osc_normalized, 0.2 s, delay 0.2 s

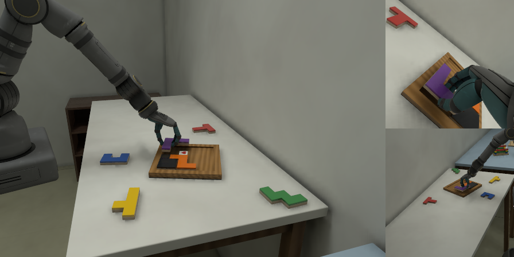R 505 -129 829, 3 4 -100, 83 -56 0, 23, tips 13 22 104, 18 57 105, 3 58 105. Base. Camera 134 -873 1188, 50 79 -35, 85 -53 0

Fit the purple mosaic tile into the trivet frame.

[0.001, 0.002, -0.028, 0.000, 0.000, 0.000, 0.80, 0.000, 0.000, 0.000, 0.000, 0.000, 0.000, 0.000, 0.000, 0.000, 0.000, 0.000, 0.000]
